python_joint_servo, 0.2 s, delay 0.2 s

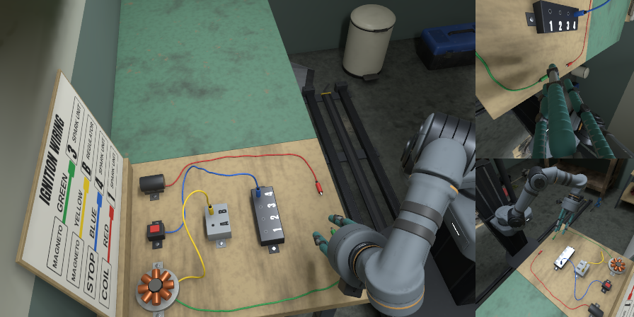R joints 2 -54 31 83 -70 124 -27, 476 111 83, 2 -68 -73, 62 -57 54, 42. Torso joints 578. Base. Camera 693 509 870, -5 -63 -78, -99 14 -5
arm.servo_j([0.043, -0.942, 0.548, 1.442, -1.223, 2.173, -0.479])
arm.gripper.move(0.042)
torso.move(0.578)
base.move(0.000, 0.000, 0.000)

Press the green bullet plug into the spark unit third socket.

arm.servo_j([-0.082, -0.932, 0.642, 1.510, -1.293, 2.239, -0.627])
